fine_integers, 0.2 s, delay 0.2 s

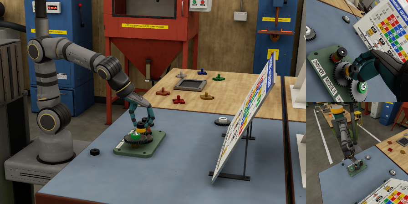R 424 -78 73, -2 0 -100, 97 26 -2, 22, tips 12 23 104, 20 57 105, 5 57 105. Base. Camera 818 -1370 558, -25 92 -29, 96 27 1
42357,-7757,7323,-19052,-24753,275,2166,1171,2282,10395,2022,5695,10523,457,5721,10485,0,0,0

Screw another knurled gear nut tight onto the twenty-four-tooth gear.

42432,-7702,7334,-29025,-11937,93,726,1486,3240,10192,1923,5049,10374,468,5234,10396,4,-17,0
